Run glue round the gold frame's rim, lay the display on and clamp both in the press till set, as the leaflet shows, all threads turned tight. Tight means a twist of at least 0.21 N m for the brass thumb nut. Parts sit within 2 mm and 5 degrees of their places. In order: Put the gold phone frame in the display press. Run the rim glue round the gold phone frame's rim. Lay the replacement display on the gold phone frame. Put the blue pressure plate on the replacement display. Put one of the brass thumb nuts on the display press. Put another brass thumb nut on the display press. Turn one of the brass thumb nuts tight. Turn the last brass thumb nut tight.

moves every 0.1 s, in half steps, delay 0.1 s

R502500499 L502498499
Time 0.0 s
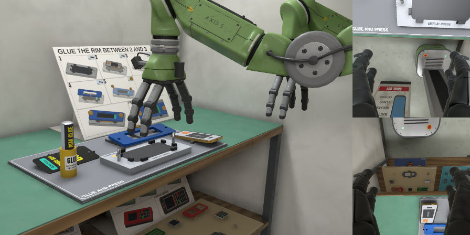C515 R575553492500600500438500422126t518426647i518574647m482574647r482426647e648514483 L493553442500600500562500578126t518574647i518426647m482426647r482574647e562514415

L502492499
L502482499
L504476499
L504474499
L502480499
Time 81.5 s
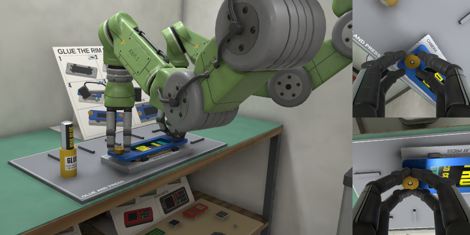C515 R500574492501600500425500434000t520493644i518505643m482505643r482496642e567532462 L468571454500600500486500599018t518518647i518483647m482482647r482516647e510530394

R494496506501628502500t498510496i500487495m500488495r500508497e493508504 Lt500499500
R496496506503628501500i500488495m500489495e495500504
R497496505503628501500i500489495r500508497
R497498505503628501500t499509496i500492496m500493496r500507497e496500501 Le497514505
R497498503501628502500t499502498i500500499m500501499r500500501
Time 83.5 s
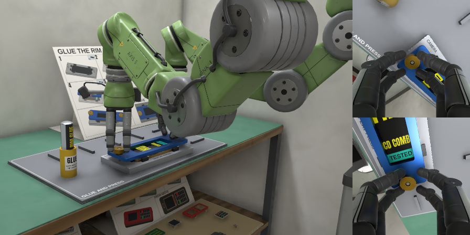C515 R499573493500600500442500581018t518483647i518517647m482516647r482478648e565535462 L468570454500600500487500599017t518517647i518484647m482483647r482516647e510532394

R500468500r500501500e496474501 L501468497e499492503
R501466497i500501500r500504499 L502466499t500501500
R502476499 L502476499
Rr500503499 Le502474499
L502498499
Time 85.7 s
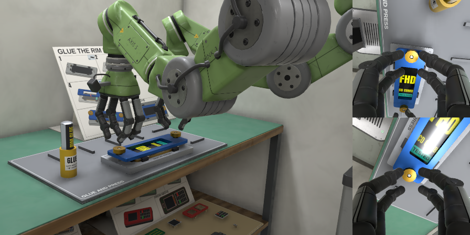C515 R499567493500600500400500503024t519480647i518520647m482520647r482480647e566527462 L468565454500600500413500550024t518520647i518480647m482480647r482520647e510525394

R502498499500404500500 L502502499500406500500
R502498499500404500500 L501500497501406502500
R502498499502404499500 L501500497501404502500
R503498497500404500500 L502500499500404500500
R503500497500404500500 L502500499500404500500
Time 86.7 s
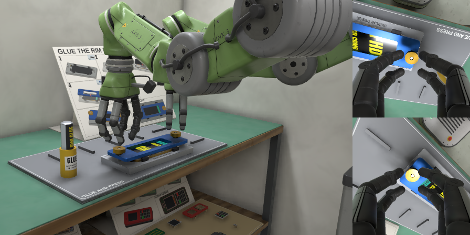C515 R500567493500600500512500401024t519480647i518520647m482520647r482480647e568519461 L468565454500600500462500407024t518520647i518480647m482480647r482520647e512515392

R504498499500404500500 L502500499500406500500
R502498499501404502500 L502500499501404502500e500504500
R504500499500404500500 L503502497500404500500
R503498497500402500500 L502500499500404500500e500504500
R504498499500404500500e502494499 L502500499500404500500e499502503
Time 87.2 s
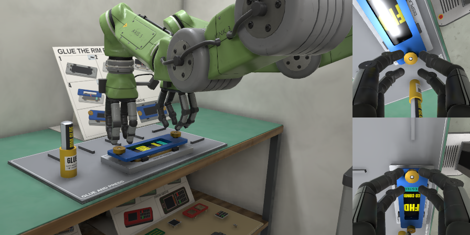C515 R501567493500600500587500452024t519480647i518520647m482520647r482480647e570515461 L468566454500600500552500415024t518520647i518480647m482480647r482520647e512514392

R502498499500404500500e500506500 L502500499500404500500
R502498499500404500500 L502500499500404500500e500502500
R501498497500404500500e500502500 L502500499501404502500
R503500497500404500500 L502502499501406502500e500506500
R504498499500404500500e500504500 L502500499500406500500
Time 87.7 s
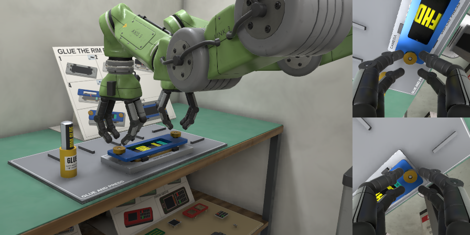C515 R501567493500600500594500534024t519480647i518520647m482520647r482480647e570515460 L469566455500600500599500483024t518520647i518480647m482480647r482520647e512514392

R504498499500404500500 L502500499500404500500e498502501
R504500499500404500500e500506500 L503500497500404500500
R502498499500408500500 L502500499500410500500e502500499
R502500499500424500500 L501500497500426500500
R502498499500444500500e500498500 L502500499501446502500
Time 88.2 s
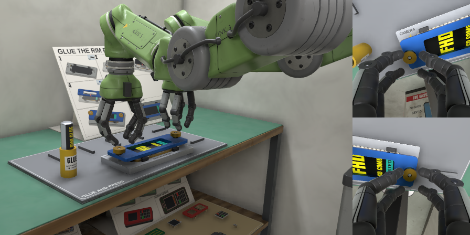C515 R501567493500600500544500590024t519480647i518520647m482520647r482480647e570515460 L469567455500600500584500555024t518520647i518480647m482480647r482520647e512514392

R503500497500470500500 L502500499501470502500
hold
L501498497
L501498497
hold
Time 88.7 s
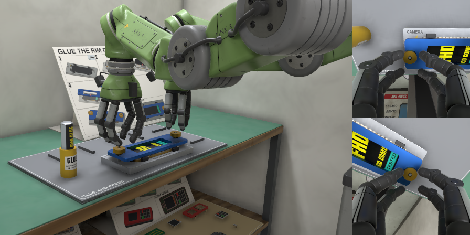C515 R501566493500600500520500598024t519480647i518520647m482520647r482480647e571515460 L469567455500600500567500574024t518520647i518480647m482480647r482520647e512513391

hold
R497512499 L499512498
R495526497 L497524497
R497532497 L497532497
R499528498 L497528499500500500500
R502518499 L502516499
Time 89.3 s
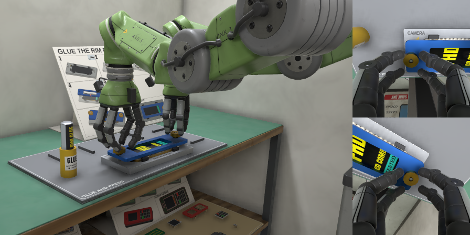C515 R500572492500600500520500598024t519480647i518520647m482520647r482480647e570517460 L468572454500600500567500574024t518520647i518480647m482480647r482520647e512516392

L502504499
hold
Rt500503500i500497500m500496500r500504500 Lt500497500i500503500m500504500r500497500
Rt500505500i500495500m500493500r500506500 Lt500495500i500506500m500506500r500495500
Rt500505500i500495500 Lt500495500m500506500r500495500
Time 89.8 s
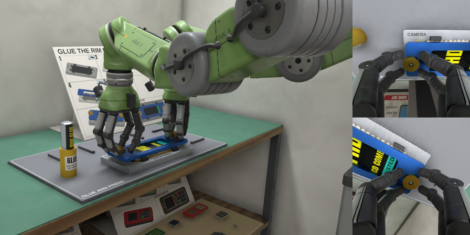C515 R501573492500600500520500598021t519482647i518519647m482519647r482482647e570518460 L468573454500600500567500574022t518518647i518481647m482482647r482519647e512516392

Rt500505500i500495500m500493500r500506500 Lt500495500i500506500m500506500r500495500
Rt500505500i500495500r500505500 Lt500495500i500505500r500495500
Rt500504498i500494498m500493497r500506497 Lt500497499i500505498m500506498r500495498
Rt500509496i500486494m500485493r500515494 Lt500490496i500515494m500516493r500485494
Rt500501500i500498500m500500499r500502500 Lt500489495i500516493m500517492r500484493
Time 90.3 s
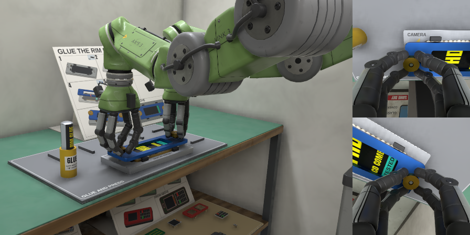C515 R501573492500600500520500598008t519489646i518512647m482511647r482488647e570518460 L468573454500600500567500574008t518512647i518488647m482489647r482512646e512516392

Rt500501500i500497500m500498500r500502500 Lt500491497i500512495m500512495r500489496
Rt499506498i500492497m500493498r500505498 Lt500495498i500509496m500508496r500493497
Rt499510495i500485493m500486494r500512494 L502498499i500507497m500506497r500495498
Rt499508496i500488494m500489495r500509495 Lt500497499i500505498m500504498r500496499
Rt500505498i500492497m500493497r500506498 Lt500499499i500504499m500502499r500498499
Rt500504499m500494498r500504499 Lt500499500i500503500m500501500r500499500
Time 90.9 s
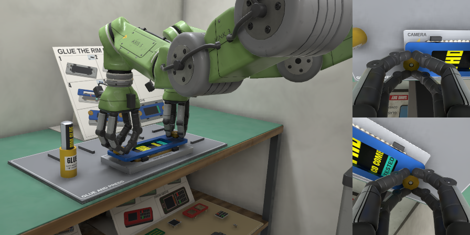C515 R501573492500600500520500598003t519490646i518510646m482507646r482492645e570518460 L468573454500600500567500574000t519508645i518492646m482494645r482507645e512516391

Ri500494498r500503499 Lt499500500i500502500m500501500
Rt499504498m500495498 Lr500499500
Rt499503499i500495498m500497499r500502499 Lt499499500i500503499
R499500498500508500500t499501499i500497499m500499499r500499500 L502500499500508500500t499500500i500501499m500500499r500500501
R499500498500546500500i500498499e498500501 L502500499500546500500m500499500r500501500e499514503
R499498498500590500500m500499499r500498500 L502500499500590500500
R499498498500614500500t500504499i500496498m500496499r500501500 L501500497500614500500t500501501i500501500m500500501r500501500
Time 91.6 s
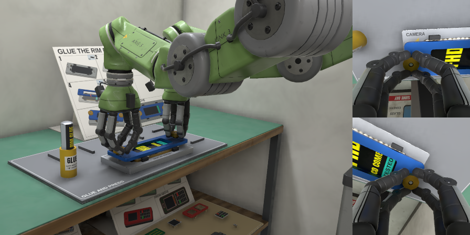C515 R501573492500600500531500595005t518489646i518510646m482508646r482492645e570518460 L468573454500600500575500566001t518508645i518490646m482493645r482508646e512517392

R500498500500620500500t500508497i500493497m500492497r500503499 L501498497499618498500
R502500499501620502500t500509496i500489495m500487494r500511495 L502498499499618498500
R502498499501620502500t500506498i500492497m500489495r500509496 L502498499500620500500
R502498499500620500500t500504499i500496499m500491497r500505498 L501498502500620500500t499501500m500493502
R502498499500620500500t500502500i500499500m500494498r500501500 L502500499500620500500m500498501
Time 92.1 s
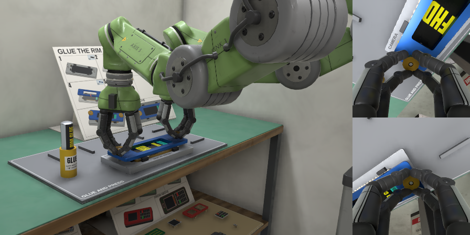C515 R500573492500600500598500522000t519492645i518505644m482508646r482494644e570522460 L468573454500600500595500470004t519508646i518488647m482495645r482510646e512521392

R500498500500620500500t500501500i500502501m500496499r500499501 L502500499500620500500r500499500
R502498499500620500500i500503501 L503498501500620500500m500495502
R502498499500620500500t500501499i500504501m500496498r500497501 L503500501500618500500m500495501
R502498499500620500500t500499500i500507502m500499500r500494502 L502500499499618498500m500498501
R502498499500620500500 L504498501499618498500
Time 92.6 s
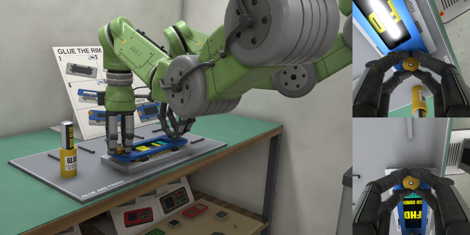C515 R500573492500600500560500420000t519490646i518504644m482510647r482496644e569528461 L467573454500600500511500401006t519510646i518487647m482496644r482510646e511525392

R502498499500620500500 L506498500500620500500m500496502
R502498499500622500500 L504498499500620500500i500502499m500497501
R502498499500622500500 L504500499500618500500i500502500m500498501
R502500499499622498500 L504500499500618500500i500504499
R502498499501624497500t500502500i500507503m500498500r500494502 L505500496500620500500
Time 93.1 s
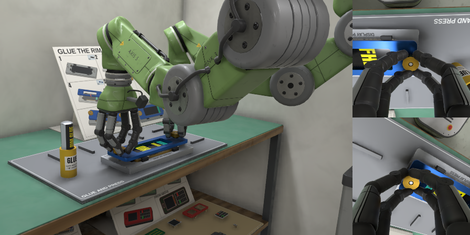C515 R500573492499600500471500404000t519488647i518503644m482511647r482497644e568532461 L468573455501600500426500433007t519510646i518486648m482496645r482510646e511528393

R502500499500622500500 L501498497500620500500i500502499m500497500
R500500500500620500500t499500500i500502501m500500499r500498501e496506501 L501498497500620500500m500498501
R502500499500620500500r500498500 L503500495500618500500
R501500497500620500500e500494500 L503498495501618502500t499500500m500496501
R500498500500620500500t500501500i500501500r500499500 L501500497500618500500m500499500
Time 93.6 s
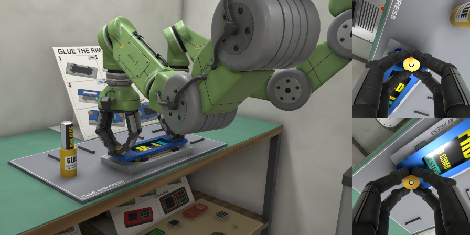C515 R501573492500600500402500480005t518489647i518510647m482510647r482490647e567535462 L468573454501600500405501531004t519509646i518489647m482494646r482510646e510532394

R502500499500618500500t500498500i500504500m500503500r500497500e498498501 L499498498500618500500e499500503
R502500499500620500500t500494500i500508500m500506500r500494500 L499498498500620500500t499502501i500501500m500494502r500500499
R501500497500612500500t500494499i500508500m500506500r500495500 L499496498500612500500t499505500i500497499m500492501r500504500
R502498499500572500500t500496500i500507500m500503500 L502490499500572500500t499507500i500494500m500490501r500506500
R502498499500528500500i500505500 L499484498501530502500t499506500m500489502
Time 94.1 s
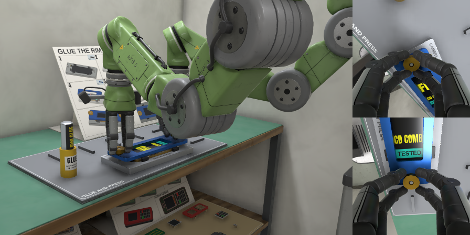C515 R500573492500600500439500579018t518483647i518517646m482516647r482484647e567536462 L468573454501600500485501599009t519513647i518487647m482491646r482513646e510534395

Rt500501500i500501500 L501486497t500503500
Ri500498500 Lm500498500
Ri500497500 L502498499
hold
hold
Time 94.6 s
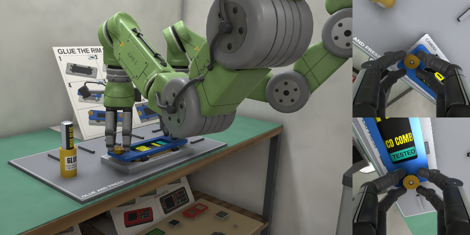C515 R501573492500600500443500582019t518483647i518518646m482517647r482483647e567536462 L468571454500600500491500600017t518517646i518484647m482484647r482516646e510533395

Lt500508503i500492503m500492503r500508503
Lt500527506i500473505m500473505r500527505
Lt500541504i500455503m500454503r500545503
Lt500545497i500452497m500452497r500548497
Lt500531495i500466495m500466495r500534495
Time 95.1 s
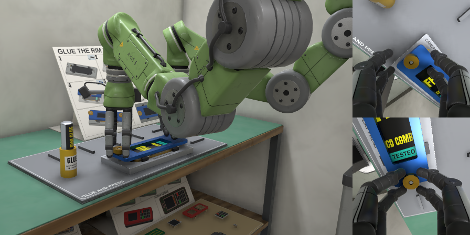C515 R501573492500600500443500582018t518483647i518517646m482517647r482483647e567536462 L468571454500600500491500600082t518549652i518451652m482451652r482549652e510533395

Lt500519495m500483495
hold
Li500498499
Lt501500500
L502498499500498500500t500493500i500502499m500502500r500498500
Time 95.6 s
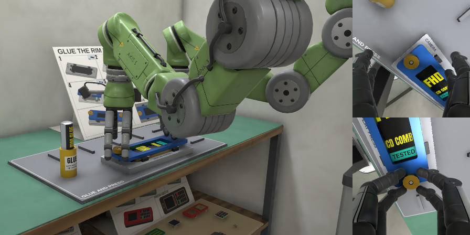C515 R501573492500600500443500582018t518483647i518517646m482517647r482483647e567536462 L468571454500600500491500600126t518575646i518426647m482426647r482573647e510533395

L502498499500496500500t500487500i500508500m500508500r500492500
L502500499500492500500t500488500i500511500m500512500r500489500
L501500497500484500500t500490500i500511500m500511500r500490500
L501498497500476500500t500494500i500510500m500511500r500490500
Re498502501 L501498497500468500500t500495500i500510500m500511500r500490500e501484497
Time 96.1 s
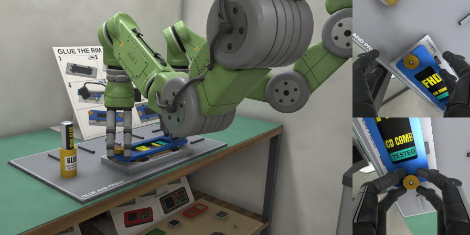C515 R501573492500600500443500582018t518483647i518517646m482517647r482483647e567536462 L468571454500600500480500598102t519559647i518440647m482440647r482560647e510533395

L502500499500462500500t500496500i500511500m500511500r500490500
L502500499500452500500t500495500i500510500m500511500r500490500
L502500499500444500500t500493500i500511498m500511496r500490499
L501498497500436500500t500492500i500511493m500511492r500490495
L501498497500430500500t500492499i500512488m500512486r500489490
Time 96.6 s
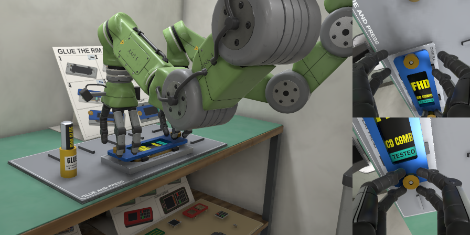C515 R500573492500600500443500582018t518483647i518517646m482517647r482483647e566536462 L468571454500600500440500580076t519550647i518457645m482459643r482544646e510529394

L502498499500422500500t500492497i500512486m500512487r500487485
L502498499501416502500t500492493i500511490m500511491r500489488
L502500499500410500500t500492491i500510495m500511497r500490493
L502498499500406500500t500489487i500510498m500510499r500490498
L501498497500400500500t500489490i500506499m500505500r500494499
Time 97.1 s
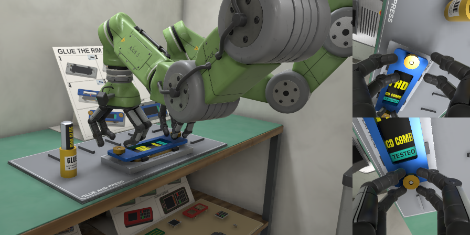C515 R501573492500600500443500582018t518483647i518517646m482517647r482483647e566536462 L468571454500600500403500524049t518537639i518473631m482474631r482528631e511527393

L501498497500396500500t500491494i500505500m500505500r500495500
L501500497500392500500t500493498i500504500r500495500
L502498499500390500500t500493500
L502500499500386500500t500494500
R501500497500494500500 L502500499501384502500t500496500
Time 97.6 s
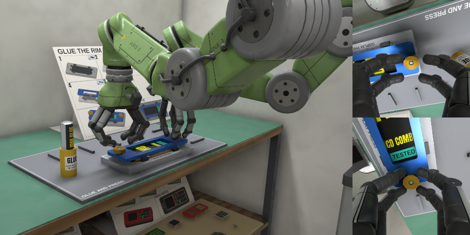C515 R501573492500600500443500582018t518483647i518517646m482517647r482483647e566536462 L468571454501600500424500435027t519523631i518480631m482481631r482520631e511522392

R501500497500456500500 L502502499501384502500t500501499i500501499m500501499r500499499
R501500497500414500500 L502502499500382500500t500499499i500505498m500505498r500495498
R502498499501388502500 L501504497500382500500t500498500i500501500m500500499r500499500
R500498500500380500500 L501506497500384500500t500497499i500502499m500502499r500498499
R500498500500378500500e498492501 L502506499500386500500t500498500i500498501m500498501r500502501e500498500
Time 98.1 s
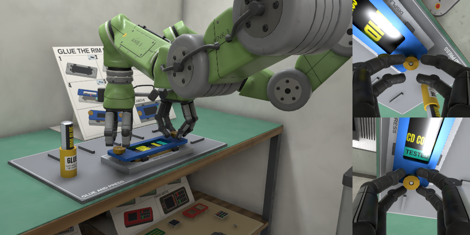C515 R500573492500600500403500524018t518483647i518517646m482516646r482483647e567534462 L468572454500600500527499404021t518520630i518483630m482483630r482517630e512516392

R501500497500378500500 L500506500500386500500m500498501
R502500499500378500500 L500508500500388500500t500500501r500502501
R502498499500378500500 L501508497501392502500
R502498499500378500500 L503508497501398502500e501502497
R501498497500378500500e502490499 L504508499501402502500e500506500
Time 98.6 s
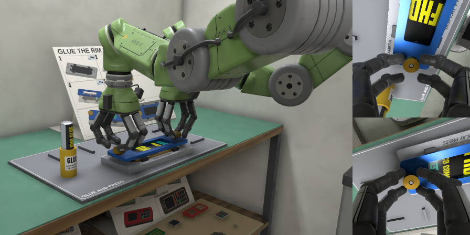C515 R500573492500600500434500425018t518483647i518517646m482516646r482483647e568531461 L468574454500600499595500468022t518519631i518481630m482481630r482519631e512515391

R501498497500378500500 L500506500500406500500
R502500499500378500500 L501508497500412500500
R502500499500378500500e502492499 L502506499501418502500e499500498
R502500499500378500500 L502506499501424502500t500496500i500502500m500503500r500497500
R501500497500378500500 L502504499500432500500t500494500i500505500m500505500r500495500e500510500
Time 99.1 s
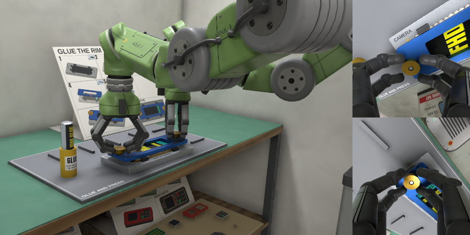C515 R500573492500600500525500403018t518483647i518517646m482516646r482484646e568529461 L468576454500600499593500537022t518519631i518481630m482481630r482519631e512514391

R501498497500378500500 L501504497500440500500r500495500
R501500497500378500500 L502502499500448500500t500496500i500505500m500505500r500495500
R502500499500376500500 L502500499500454500500i500505500m500505500r500495500
R502498499500378500500 L502500499501464502500t500497500i500502500m500505500r500495500
R502498499500378500500 L501500497501472502500t500497500i500499500m500505500r500495500
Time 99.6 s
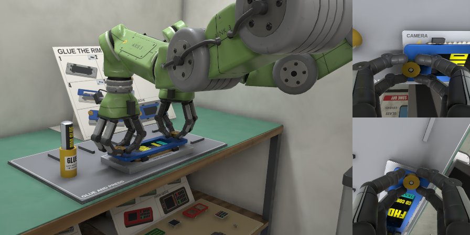C515 R500573492501600500599499487017t518484646i518517646m482516646r482484646e569524461 L468577454500600500562500578008t519512631i518488631m482489631r482511631e512514391

R502500499501378502500 L501500497500480500500t500496500m500505500r500501500
R502500499501378502500t500502500i500498500m500498500r500503500 L501498497500496500500t500501499i500501499m500501499r500499499
R502498499500378500500t500505500i500496500m500495500r500505500 L502500499500542500500t500494495i500513494m500511493r500488493
R501498497500378500500i500496500 L500500500500588500500t500487489i500523485m500520484r500478484e500520500
R499498498500378500500t500505500i500496500m500495500r500505500 L500498500502614499500t500484488i500525482m500523482r500476482
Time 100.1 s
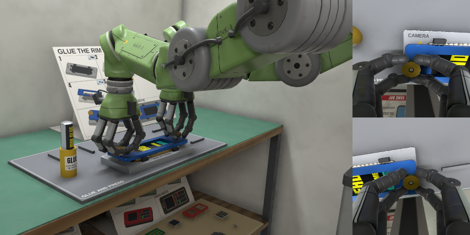C515 R500573492500600500557500582011t518487646i518514646m482513646r482487647e570520460 L468578454500600499577500564000t519507628i518493628m482495628r482505628e512515391

R502498499500394500500t500501500i500498500m500499500r500501500 L502496499502620499500t500484489i500524482m500524481r500476481
R502498499500472500500t500511495i500484493m500484493r500517493 L502494499500622500500
R502498499500560500500t500520489i500471484m500472483r500530483 L502494499500622500500i500524483m500523481r500474481
R500498500500610500500t500516493i500480490m500479489r500520490 L502496499500622500500i500525482m500522480r500473480
R500498500501620502500t500508497i500487494m500487494r500514493 L502496499502622499500r500473479
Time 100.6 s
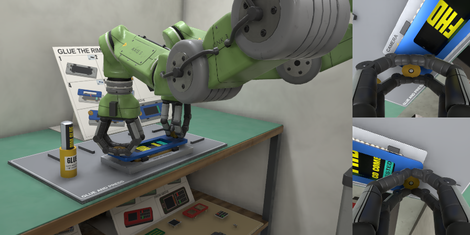C515 R501574492501600500556500583000t520496644i518503643m482505643r482497643e570520460 L468577454500600499593500464000t519503628i518493628m482498630r482507629e512519392

R500496500501620502500t499505498i500492497m500490496r500508496e502482499 L504496499502622499500i500525481e498526501
R499496498500622500500t499505498i500496499m500489497r500503499 L504496499502622499500
R500496500500624500500t499504498i500499499m500491497r500499500 L502496499500624500500
R502498499502624499500t499504499i500502500m500492498r500495502 L502496499500624500500t499486488i500528480m500524478r500470478
R502498499502624499500t499501500i500508502m500496499r500489504 L504496499500624500500
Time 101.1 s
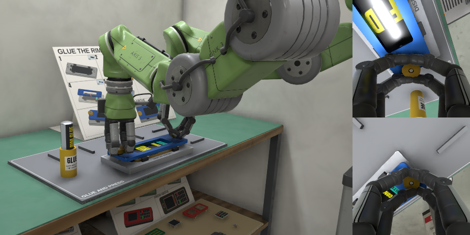C515 R500573492500600500600500494000t519490646i518501644m482511646r482504641e570520460 L468577455500600500515500401000t519502629i518492629m482498630r482508630e512524392

R502498499500626500500t499501500i500510503m500498500r500487505 L503498497500624500500t499485487i500528479m500524477r500470477
R502498499499628498500 L503498497499624498500t499491492i500522487m500517485r500477485
R501498497499630498500i500509502m500496499r500487505 L503498497499624498500t499493494i500520490m500513489r500479489
R501498497499630498500t500503499i500508502m500494499r500488505 L504498499499624498500t499494494i500518491m500511490r500481490
R501498497500630500500e492508502 L501500497500624500500t500484485i500529476m500525475r500468474e497522505
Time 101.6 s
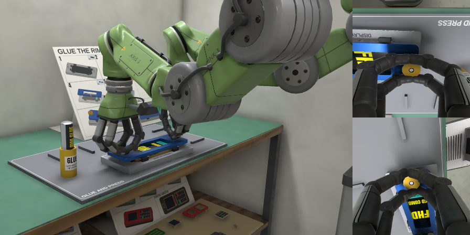C515 R500573492500600500545500411000t518488647i518500644m482514646r482504641e570525461 L468577455500600500421500439000t519501630i518492630m482500631r482508631e511528392

R501498497500630500500t500504499i500508502r500489505 L501500497500624500500t500502500i500505500m500498499r500495499
R502498499500630500500t500505499m500492499 L501500497500624500500t499503501i500504501m500497500r500496500
R500498500498632501500i500508502 L499500496500622500500i500503500
R500498500498624501500 L501500497500614500500t499483484i500531475m500526474r500467474
R500498500498586501500 L499500498500576500500
